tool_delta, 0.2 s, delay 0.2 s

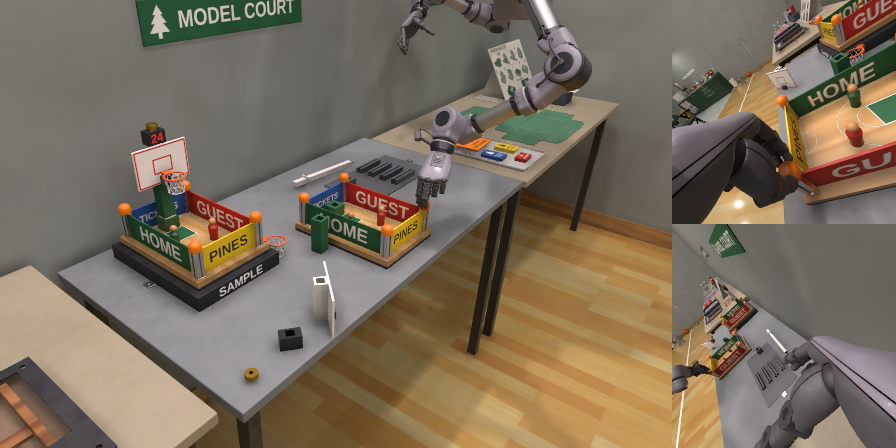R 316 344 2058, 33 48 -81, -90 43 -11, 96, tips 15 -12 123, 26 105 124, 5 106 125, -16 106 122, -40 102 103. L 250 637 1272, -3 100 0, 41 1 91, 18, tips 15 -30 124, 22 -62 125, 5 -64 125, -12 -43 56, -28 -40 51. Base. Camera 753, 0 49 87, 100 -1 0

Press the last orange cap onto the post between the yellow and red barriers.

R499498500500500500500t500500500i500500500r500500500 L499501501500500499485t502478491i500511496m500511496r500500500l500500500 B500500500
